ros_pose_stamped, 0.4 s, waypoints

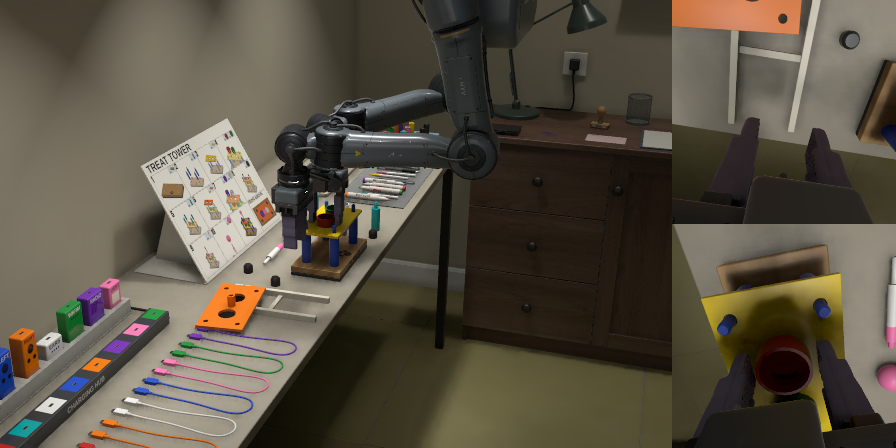R 324 90 124, 0 -1 -100, 100 1 0, 52. L 322 290 151, 0 0 -100, 0 -100 0, 40. Base. Camera -352 2002 926, 30 -88 -37, -95 -32 0
right_pose: {position: {x: 0.3241, y: 0.0898, z: 0.1240}, orientation: {x: 0.705, y: 0.709, z: -0.003, w: 0.000}}
right_gripper: {position: 0.0523}
left_pose: {position: {x: 0.3224, y: 0.2900, z: 0.1514}, orientation: {x: -1.000, y: 0.002, z: 0.000, w: 0.002}}
left_gripper: {position: 0.0400}
base: {forward: 0.0000, left: 0.0000, turn_left: 0.000}

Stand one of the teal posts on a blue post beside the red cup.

right_pose: {position: {x: 0.3156, y: 0.0568, z: 0.1673}, orientation: {x: 0.740, y: 0.672, z: 0.015, w: 0.003}}
right_gripper: {position: 0.0403}
left_pose: {position: {x: 0.3225, y: 0.2899, z: 0.1514}, orientation: {x: -1.000, y: 0.002, z: 0.000, w: 0.001}}
